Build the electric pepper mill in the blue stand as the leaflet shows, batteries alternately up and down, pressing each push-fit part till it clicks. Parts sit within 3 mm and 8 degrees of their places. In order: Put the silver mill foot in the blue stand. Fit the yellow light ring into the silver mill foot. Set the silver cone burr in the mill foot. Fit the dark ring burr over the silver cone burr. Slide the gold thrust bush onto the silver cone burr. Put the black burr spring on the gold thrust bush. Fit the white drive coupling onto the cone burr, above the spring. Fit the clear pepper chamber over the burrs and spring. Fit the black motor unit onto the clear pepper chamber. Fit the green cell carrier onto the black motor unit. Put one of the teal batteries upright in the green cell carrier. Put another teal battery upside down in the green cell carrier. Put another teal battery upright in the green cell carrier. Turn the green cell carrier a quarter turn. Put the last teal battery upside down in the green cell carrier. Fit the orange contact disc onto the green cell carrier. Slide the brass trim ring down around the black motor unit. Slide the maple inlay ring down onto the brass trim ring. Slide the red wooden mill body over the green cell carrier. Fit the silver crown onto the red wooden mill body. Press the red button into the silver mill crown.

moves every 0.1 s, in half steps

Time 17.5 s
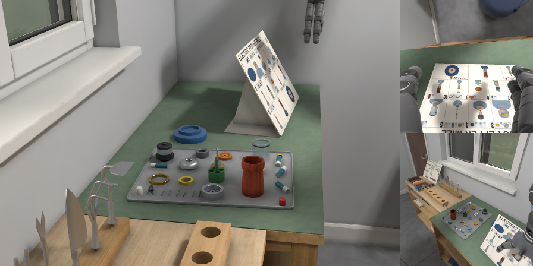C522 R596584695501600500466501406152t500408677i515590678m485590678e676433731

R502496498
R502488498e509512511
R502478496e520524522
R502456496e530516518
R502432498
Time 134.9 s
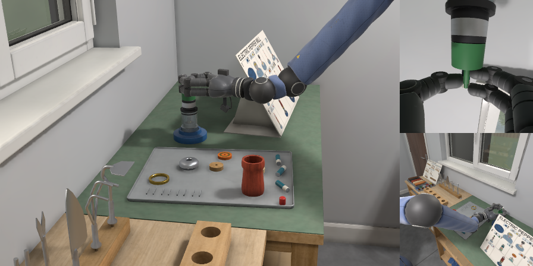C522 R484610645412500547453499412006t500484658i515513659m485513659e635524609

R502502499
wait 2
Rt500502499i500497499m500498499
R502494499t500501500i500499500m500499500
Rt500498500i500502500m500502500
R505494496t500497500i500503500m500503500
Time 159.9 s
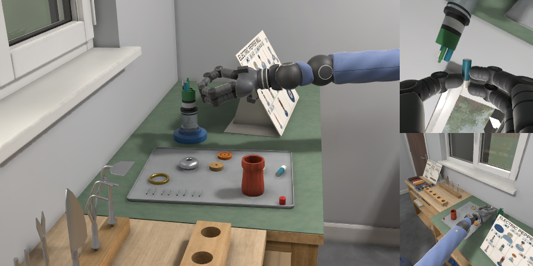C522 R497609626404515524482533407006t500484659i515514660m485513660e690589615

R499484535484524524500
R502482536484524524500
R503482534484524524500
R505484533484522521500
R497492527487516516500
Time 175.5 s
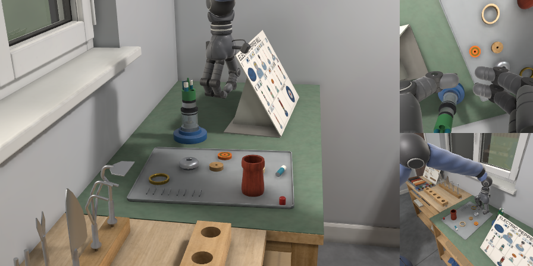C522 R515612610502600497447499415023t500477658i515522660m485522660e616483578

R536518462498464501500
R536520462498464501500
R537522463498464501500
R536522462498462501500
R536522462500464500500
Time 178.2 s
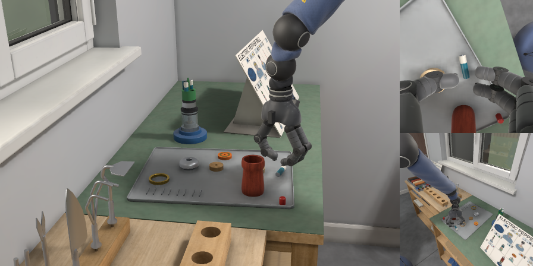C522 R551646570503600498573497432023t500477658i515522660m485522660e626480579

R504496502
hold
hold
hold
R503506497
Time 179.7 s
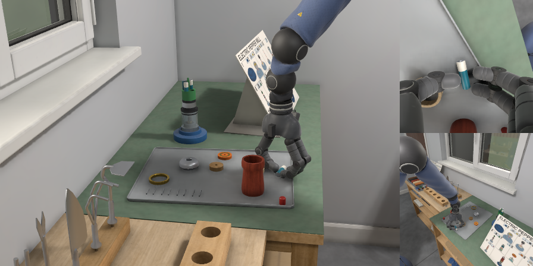C522 R551655570503600498572496431015t500480658i515519659m485519660e622485582

Rt500504500i500496501m500495500
Ri500496501m500495500
Rt500503500i500496501m500495500
Rt500499500i500495500m500500499
Rt500498500i500495500m500501500
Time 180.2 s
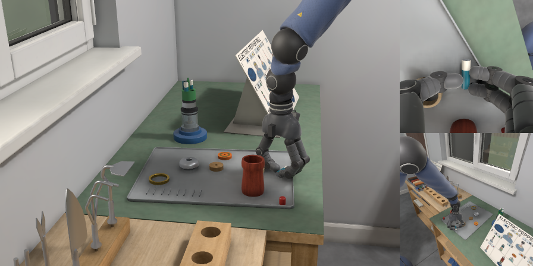C522 R551655570503600498572496431009t500483659i515513660m485515660e622485582

Rt500500499i500500499m500498499
Rt500504498i500500499m500496499
hold
Rm500498499
Ri500498499m500498499
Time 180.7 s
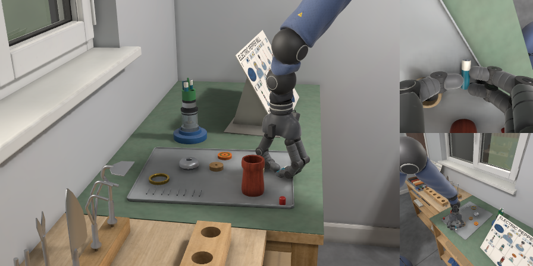C522 R551655570503600498572496431007t500483658i515514660m485514660e622485583

Rt500502499
hold
R502494499
R501480502500502503500
R498464504498504507500
R495452512498506510500t500503499m500497499
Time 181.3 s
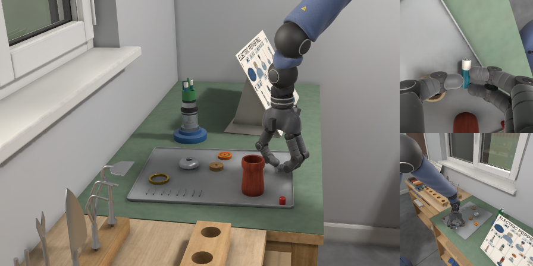C522 R551650571500600497571498430007t500483658i515513659m485513660e626483582

R489448520497510515500t500504499i500497499
R484450524495514522500e572492507
R484454527494518529500t500505498i500496499m500496499
R484452530495518534500i500495498m500495498
R481448533495520534500t500506497
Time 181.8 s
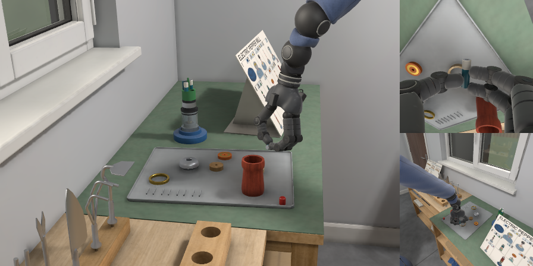C522 R545637579475597495558511420006t500484659i515513660m485513660e648481584

R479446534495520534500m500494497
R474444538495520534500
R473444539495518534500
R473448539495518534500
R473452539495520534500
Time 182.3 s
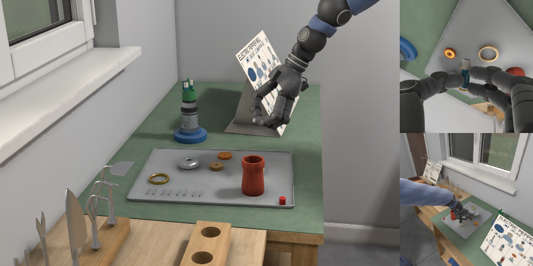C522 R537623590446584497537521410006t500484659i515513660m485513660e673488588

R472454538495520534500
R472458538496520532500
R472460538495520534500
R472462538495520534500
R470466539495520534500
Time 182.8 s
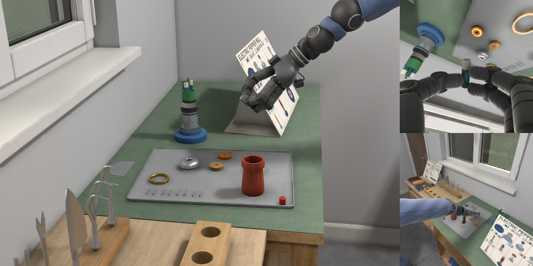C522 R528612601423564506512524404006t500484659i515513660m485513660e689501594

R466468543495520534500
R459468548496520532500
R456470553496520532500
R452474554495520534500
R453482556495520534500
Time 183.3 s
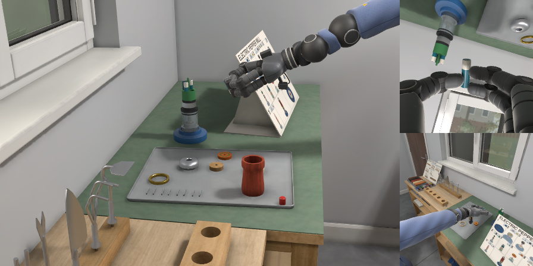C522 R516605616410539519488518402006t500484659i515513660m485513660e694521603

R453488556497520534500
R452494554497520534500
R454500550495520534500
R457502548495522534500
R459504541496522532500
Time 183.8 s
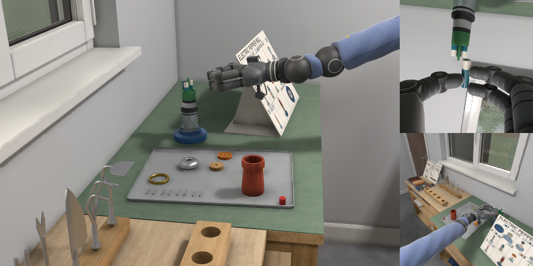C522 R504603632407512535466506406006t500484659i515513660m485513660e687546613

R452506539496518530500
R446510538497514524500
R450512527499508514500
R462510514
R480502504
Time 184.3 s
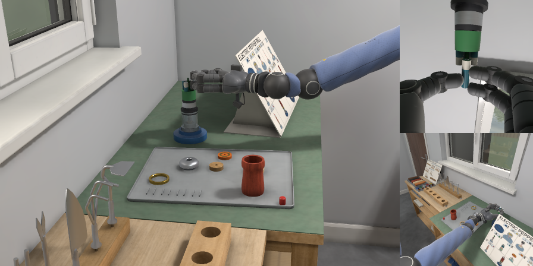C522 R492606640409500542458498409006t500484659i515513660m485513660e673562618

hold
hold
hold
R499498498
hold
R497498497
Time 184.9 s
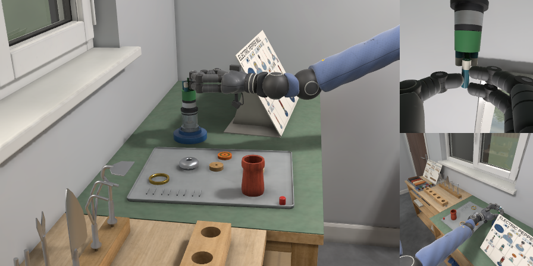C522 R491606640409500542458499409006t500484659i515513660m485513660e672562618

hold
hold
hold
R496504498503502500500
R492510499504502499500
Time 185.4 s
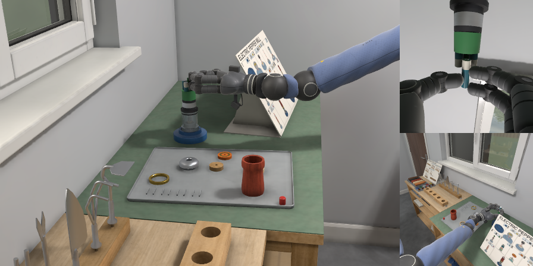C522 R491607640410500543457499410006t500484659i515513660m485513660e671562618

R493512501
R498510501
R502508499
R502508496
R500506497
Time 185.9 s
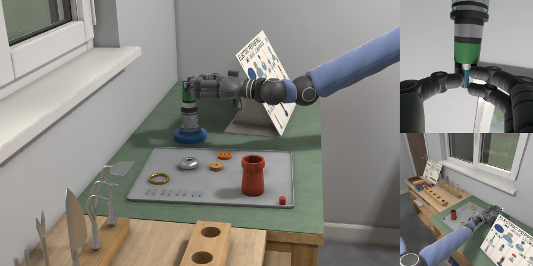C522 R490611641410500543457500410006t500484659i515513660m485513660e669563619

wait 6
R502496496
hold
hold
R500498497
Rt500505497i500496499m500495498
R500496497t500502499i500499499m500498499
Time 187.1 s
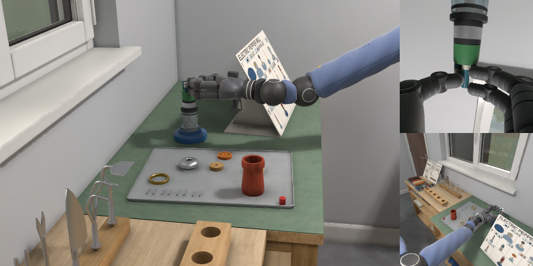C522 R490611640410500543457500410006t500484659i515513660m485513660e669563619

R502494496t500499500i500501500m500501500
Rt500498500i500503500m500502500
R502496496t500496500i500504500m500504500
R512492490t500495500i500506500m500506500
R523488478499500498500t500497500e519502497
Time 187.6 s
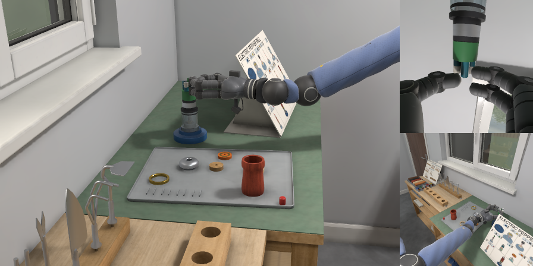C522 R492610639410500543457500410015t500479659i515517660m485517660e670563619

R529488470493502492500
R528494465487504488500t500498500i500503500m500503500
R522500468483508483500t500490500i500511500m500511500
R515506471479510479500t500486501i500513500m500514500
R512514471475510474500i500511500
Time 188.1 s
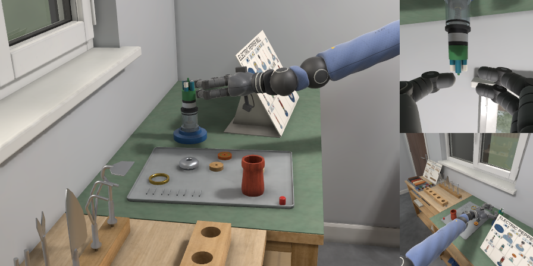C522 R498611631413516547452495413033t500471659i515527660m485527660e677557617

R513518473474510472500
R514520470477510473500t500498500
R514522470475512471500t500500499
R512524468474512472500
R510524468474512472500
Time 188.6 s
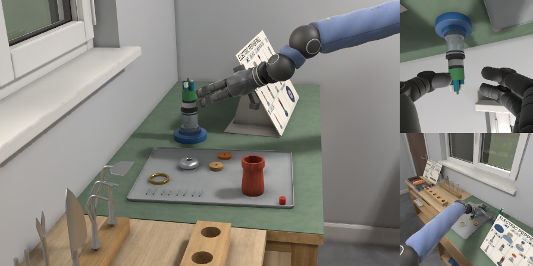C522 R503619623427549547440487421045t500465659i515533660m485533660e671549617

R511524470474512470500
R512524468474512470500e430486502
R512524468474512472500e430494502
R510526468474512472500e429496500
R511526470475512471500e428496499
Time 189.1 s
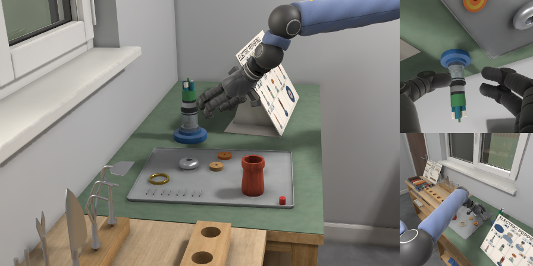C522 R507627616447575539429486431045t500465659i515533660m485533660e656545617

R511526470475512471500e431502499
R510526468474512472500
R510528468474512472500
R511528470474512472500
R511526470474510472500
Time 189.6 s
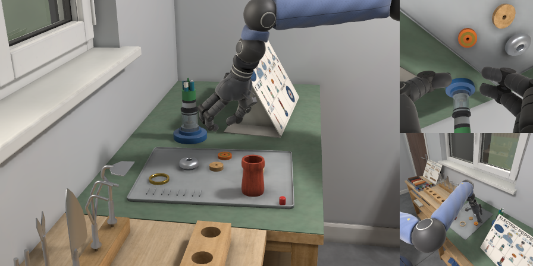C522 R511634608469592526419489442045t500465659i515533660m485533660e640546616

R511526472475510474500
R508524475475510474500e436486487
R506528479475510474500e435474482
R506528482478510477500e438480482
R504528486482508482500e449490486
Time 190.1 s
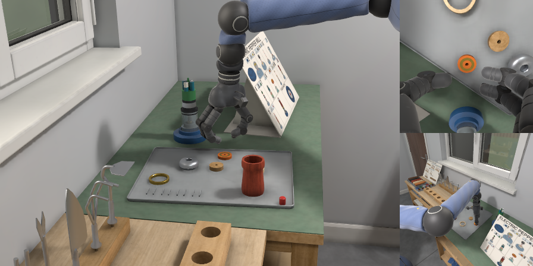C522 R514642602494600506412497452045t500465659i515533660m485533660e626542613

R503524492487506488500e462498490
R503512495492502494500e478504495
R503502497
hold
R502496499
hold
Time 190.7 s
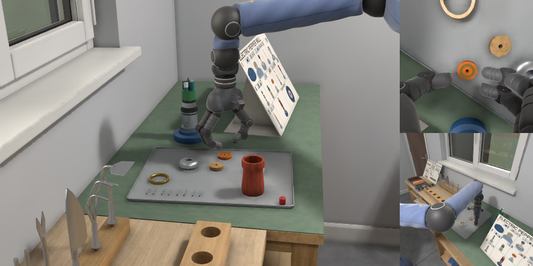C522 R515646601500600499411500454045t500465659i515533660m485533660e621542612

hold
R503496500
R504496502
hold
hold
hold
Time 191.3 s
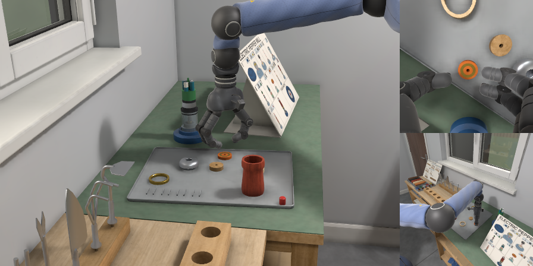C522 R515646601500600499411500454045t500465659i515533660m485533660e622542612

R500506497e489498496
R499518496e488492495
R500530497e482486492
R500536497e481482490
R502532496e485486492
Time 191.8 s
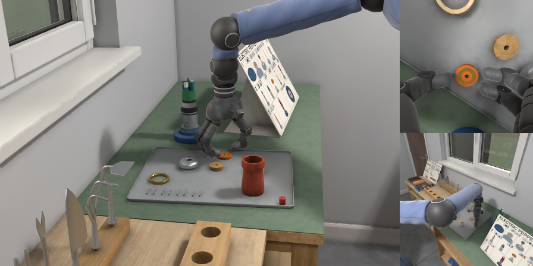C522 R514653601500600500411500454045t500465659i515533660m485533660e619538610

R502518499e489490494
R503506500501500502500
hold
R502496499
Rt500502500i500496500m500495500
Rt500510500i500495500
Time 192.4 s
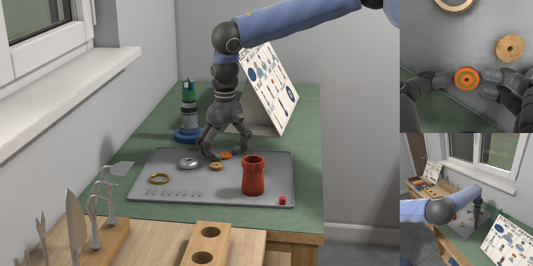C522 R514655601500600500411500454044t500466659i515532660m485533660e618536609

Rt500507500i500495500m500495500
Ri500495500m500495500
Rt500497500i500499500m500499500
Rt500500499i500499499m500498499
Rt500503497i500498498m500497498
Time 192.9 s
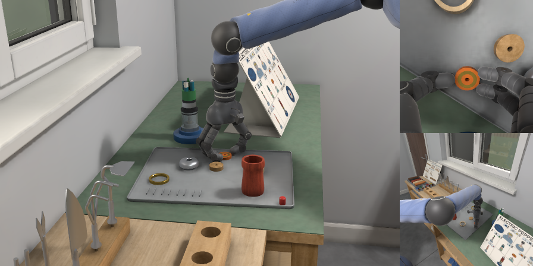C522 R514655601500600500411500454034t500471659i515527660m485528660e618536609

Rt500505497i500496498m500495498
Rt500503499i500498499m500497499
Rt500503500i500496499m500496499
Ri500497499
hold
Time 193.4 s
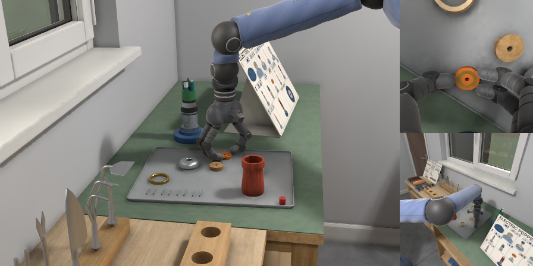C522 R514655601500600500411500454032t500472658i515526659m485527660e618536609

hold
R503484500i500496499e492484494
R500466503t500504499m500496499e491466487
R492440515t500503499i500497499e491468487
R485422526t500504499i500496499
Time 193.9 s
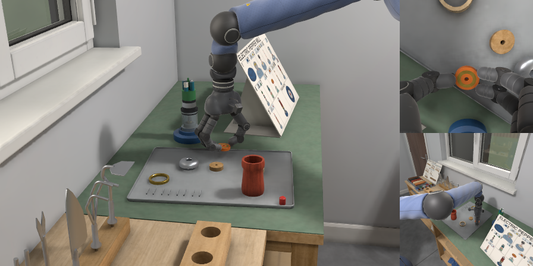C522 R513646603500600500411500454032t500472659i515526660m485526660e618530607

R480414538
R476412542t500505498m500496499
R474414543t500506497i500495498
R474414546502500499500m500495498
R472420548
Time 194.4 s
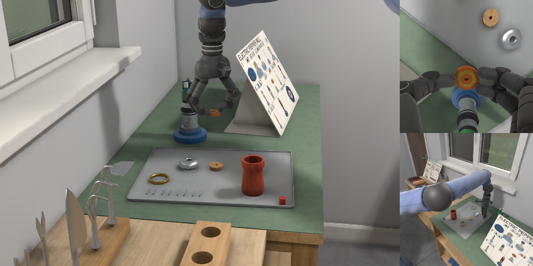C522 R505623615500600500411500454031t500472659i515526660m485526660e614523603

R471426546
R474434546e446476470
R475442545502498499500e443468462
R476446542e443472462
R476454539e443482464
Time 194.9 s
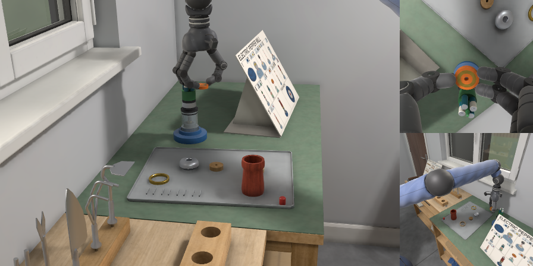C522 R497607628501600500411501453031t500472659i515526660m485526660e602515595

R479460540t500504499i500496499m500497499e442488466
R481464540t500505498i500496498m500496499e440490464
R482470537t500504498m500497499
R482476531
R484482530t500505498
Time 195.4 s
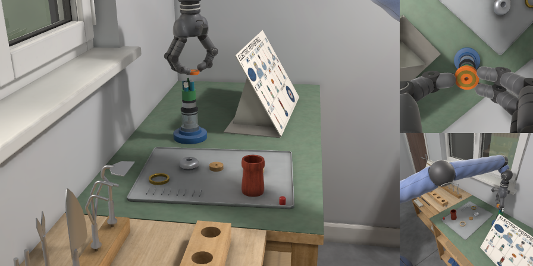C522 R491600638501600500411501454031t500472659i515526660m485526660e589511586

R485484531502500499500e429512458
R487492525e439510460
R492504515e459514477
R499506508e474518491
Re485516497
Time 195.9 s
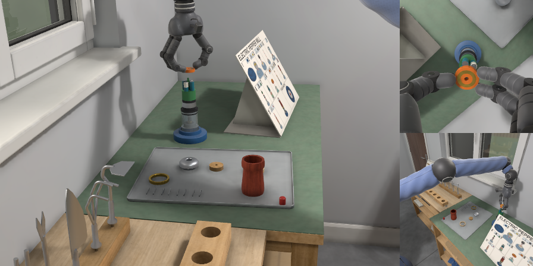C522 R488600644502600500411502454031t500472659i515526660m485526660e579511579

hold
hold
R502506493506500498500
R501518492509500495500e478506487
R502520493507500496500e482504489
